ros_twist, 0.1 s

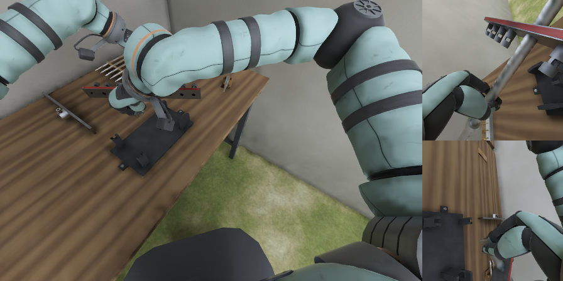R 474 66 200, 39 -10 -92, 24 97 0, 0, tips 12 34 104, 17 46 105, 3 46 107. L 644 23 199, 33 -9 -94, 24 97 0, 0, tips 11 -40 101, 17 -43 104, 2 -42 102. Base. Camera 163 -20 509, 52 -17 -84, -25 -97 5

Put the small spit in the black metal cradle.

right_twist: {linear: {x: -0.046, y: 0.120, z: -0.067}, angular: {x: -0.04, y: -0.07, z: -0.49}}
right_gripper: {position: 0.000}
right_thumb: {thumb_x: 0.000, thumb_y: 0.000, thumb_z: 0.000}
right_index: {index_x: 0.000, index_y: 0.000, index_z: 0.000}
right_middle: {middle_x: 0.000, middle_y: 0.000, middle_z: 0.000}
left_twist: {linear: {x: -0.080, y: 0.017, z: -0.065}, angular: {x: -0.03, y: 0.00, z: -0.58}}
left_gripper: {position: 0.000}
left_thumb: {thumb_x: 0.000, thumb_y: 0.000, thumb_z: 0.000}
left_index: {index_x: 0.000, index_y: 0.000, index_z: 0.000}
left_middle: {middle_x: 0.000, middle_y: 0.000, middle_z: 0.000}
cmd_vel: {linear: {x: 0.000, y: 0.000}, angular: {z: 0.00}}
